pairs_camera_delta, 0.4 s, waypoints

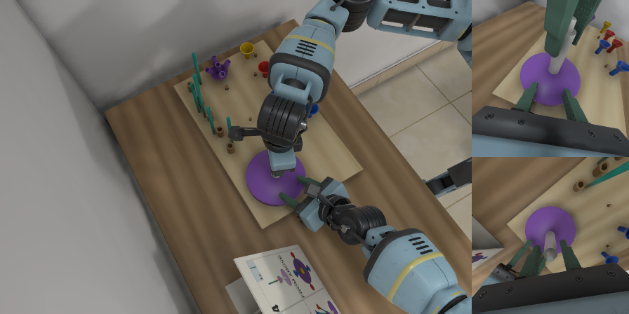R 91 11 919, 5 39 92, -13 -91 39, 38. L 134 74 964, -51 -27 82, 72 -65 23, 50. Base. Camera 973, -6 -39 -92

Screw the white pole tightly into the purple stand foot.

R: position x=-2 y=+0 z=+2 rotation rx=-2.0 ry=-16.9 rz=-39.6 | L: position x=+1 y=+6 z=+15 rotation rx=-1.2 ry=+1.1 rz=-0.5 | base forward=+0 left=+0 turn_left=+0.0
